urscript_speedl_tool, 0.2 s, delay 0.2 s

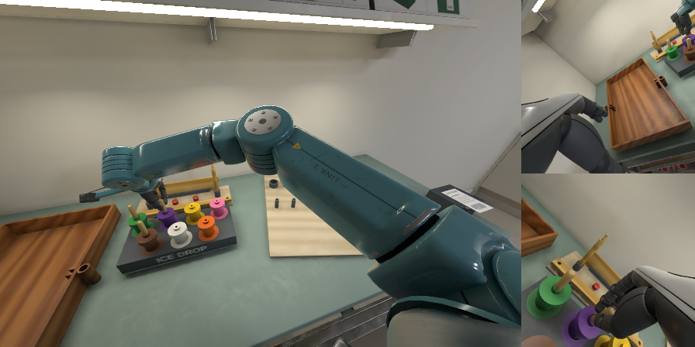R -303 365 392, 3 100 5, -30 -4 95, 4, tips 16 37 124, 25 52 126, 6 59 126. L -485 188 -104, 0 100 0, 62 0 -79, 96, tips 15 12 123, 21 -106 124, 4 -106 125. Base. Head -38 33. Camera 503, 0 54 84, 100 0 0

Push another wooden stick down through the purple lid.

speedl(in_tool([0.000, 0.000, 0.000, 0.00, 0.00, 0.00]), a=5) # right
rq_move(225) # right
set_thumb([0.000, -0.019, 0.002]) # right
set_index([-0.001, 0.008, -0.001]) # right
set_middle([0.000, 0.011, 0.000]) # right
speedl(in_tool([0.000, 0.000, 0.000, 0.00, 0.00, 0.00]), a=5) # left
rq_move(0) # left
set_thumb([0.000, 0.000, 0.000]) # left
set_index([0.000, 0.000, 0.000]) # left
set_middle([0.000, 0.000, 0.000]) # left
set_base([0.000, 0.000, 0.00])
set_head([0.00, 0.00])
